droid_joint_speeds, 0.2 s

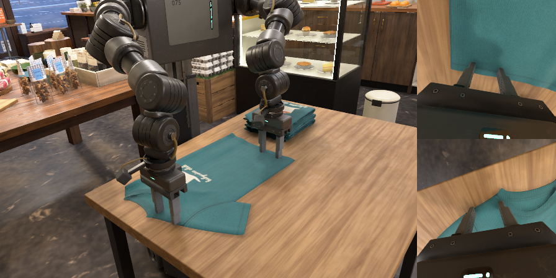R joints 88 25 -125 42 -64 24 12, 655 -409 16, 0 0 -100, -98 -20 0, 51. L joints 90 -13 -123 56 -62 19 -96, 577 -21 15, 0 0 -100, -98 -19 0, 49. Torso joints 720. Camera 1255 -646 509, -77 46 -44, 54 84 -6

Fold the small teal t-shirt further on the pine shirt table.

[-0.03, -0.02, -0.01, -0.05, 0.02, 0.02, -0.01, 0.56, -0.03, -0.01, -0.01, -0.03, 0.01, 0.00, -0.01, 0.56, -0.001]
